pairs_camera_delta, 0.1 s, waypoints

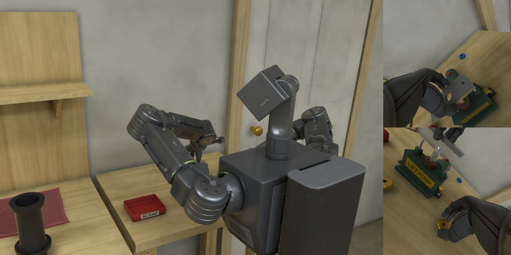R 153 255 1493, -3 94 34, -49 -32 81, 25, tips 12 20 105, 20 58 106, 5 58 105, -9 36 47, -18 35 43. L 8 149 1463, -3 94 35, 47 32 -82, 34, tips 13 -15 105, 20 -62 105, 5 -62 105, -8 -34 48, -18 -35 43. Base. Camera 777, 3 -94 -35

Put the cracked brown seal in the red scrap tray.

R: position x=-23 y=-68 z=-22 rotation rx=+0.0 ry=+0.2 rz=+0.1 grip=+23 thumb thumb_x=+1 thumb_y=-11 thumb_z=+0 index index_x=+0 index_y=+12 index_z=+0 middle middle_x=+0 middle_y=+12 middle_z=+0 ring ring_x=+0 ring_y=-2 ring_z=+5 little little_x=+0 little_y=-2 little_z=+4 | L: position x=-35 y=-53 z=-52 rotation rx=+0.0 ry=+0.1 rz=-0.1 grip=-14 thumb thumb_x=+2 thumb_y=-29 thumb_z=-9 index index_x=-2 index_y=+15 index_z=-4 middle middle_x=+0 middle_y=+15 middle_z=-5 ring ring_x=-1 ring_y=-1 ring_z=-1 little little_x=+0 little_y=+0 little_z=+0 | base forward=+0 left=+0 turn_left=+0.0
